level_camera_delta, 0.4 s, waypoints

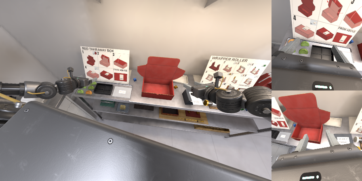R 326 449 334, -16 57 80, 98 0 20, 60. L -362 553 471, 17 58 80, 98 -3 -18, 110. Base. Head 17 57. Camera 728, 0 84 54, 100 0 0

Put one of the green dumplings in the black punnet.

R500500500 L491527483496494504500 B500500500 E500500
